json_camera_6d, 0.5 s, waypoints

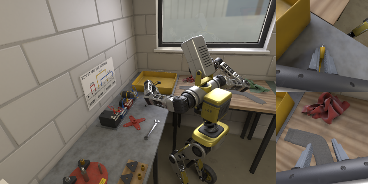R 688 -177 1563, -9 43 90, 96 -19 19, 50. L 237 50 1552, 70 62 36, 2 49 -87, 13. Base. Camera 839, -8 -87 -49
{"right": {"position": [0.688, -0.177, 1.563], "rotation": [-0.247, -0.885, 0.394, 0.965, -0.187, 0.185], "gripper": 0.050}, "left": {"position": [0.237, 0.050, 1.552], "rotation": [0.717, -0.615, -0.330, 0.020, 0.490, -0.871], "gripper": 0.013}, "base": [0.000, 0.000, 0.000]}

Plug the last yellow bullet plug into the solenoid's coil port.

{"right": {"position": [0.688, -0.177, 1.563], "rotation": [-0.247, -0.885, 0.394, 0.965, -0.187, 0.185], "gripper": 0.050}, "left": {"position": [0.225, 0.003, 1.522], "rotation": [0.726, -0.603, -0.330, 0.020, 0.499, -0.866], "gripper": 0.001}, "base": [0.000, 0.000, 0.000]}
